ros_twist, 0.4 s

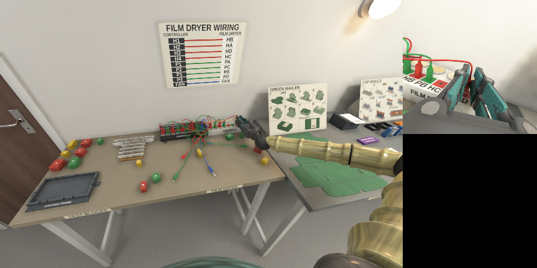R 843 -491 86, 100 7 -2, 7 -100 0, 13. Base. Head -17 38. Camera 132 -25 610, 76 -23 -61, -29 -96 0

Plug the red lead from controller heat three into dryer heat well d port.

twist: {linear: {x: 0.000, y: -0.001, z: -0.024}, angular: {x: 0.00, y: 0.00, z: 0.00}}
gripper: {position: 0.000}
cmd_vel: {linear: {x: 0.000, y: 0.000}, angular: {z: 0.000}}
head: {pan: 0.00, tilt: 0.00}
